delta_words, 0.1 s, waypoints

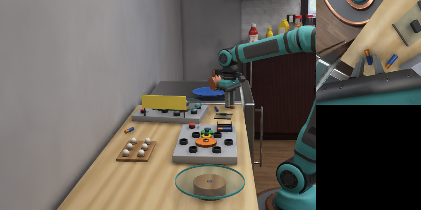R 315 508 1710, 0 100 0, -73 0 -69, 25. Camera 1392, -2 28 96, 100 6 0

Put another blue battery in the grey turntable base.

R down 8 tipaway 0 close 25
